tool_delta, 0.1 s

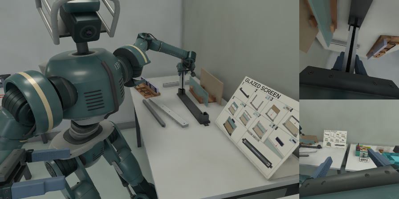R -184 272 288, 95 14 29, 32 -25 -91, 110. L 211 438 1330, -12 71 69, -98 1 -18, 30. Base. Camera 608, -2 43 90, 100 5 0

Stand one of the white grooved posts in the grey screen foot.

R500500500 L503501503500500500471 B500500500
